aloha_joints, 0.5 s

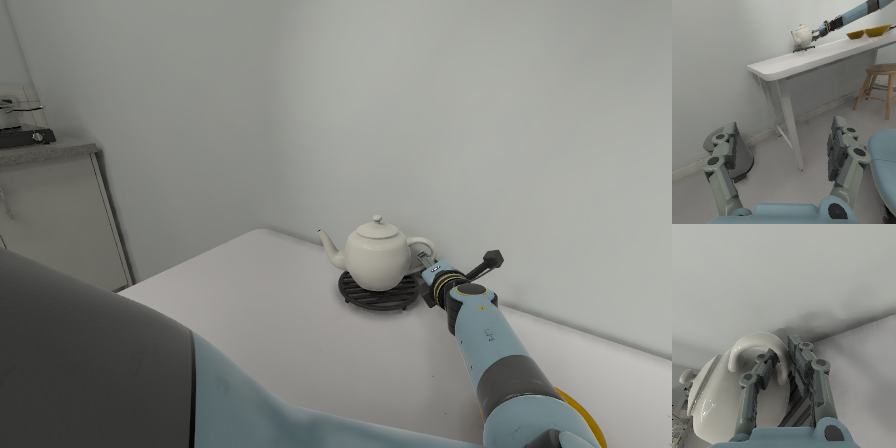R joints 9 50 65 -46 11 -29, 596 -660 78, 97 -14 -21, -25 -53 -81, 11. L joints 13 35 52 -57 88 -127, 454 354 -17, 38 -92 -10, -91 -34 -25, 104. Torso joints 368. Camera 19 -361 441, 90 -17 -40, -18 -98 0
[0.228, 0.615, 0.906, -0.999, 1.542, -2.210, 1.00, 0.164, 0.876, 1.142, -0.809, 0.185, -0.499, 0.11, 0.368]

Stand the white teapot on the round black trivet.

[0.228, 0.615, 0.904, -0.998, 1.544, -2.212, 1.00, 0.175, 0.869, 1.108, -0.672, 0.203, -0.611, 0.00, 0.368]
